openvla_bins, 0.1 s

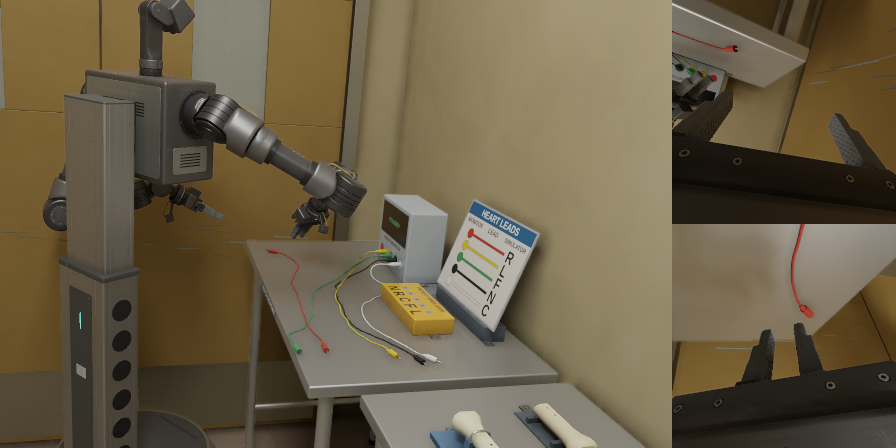R -125 34 2162, -47 62 63, -74 12 -66, 24. L -413 -35 2226, 77 44 47, -44 -19 88, 110. Base. Camera 688, 9 -96 -26

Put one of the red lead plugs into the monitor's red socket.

121 129 130 130 115 125 55 128 128 128 128 128 128 255 128 128 128
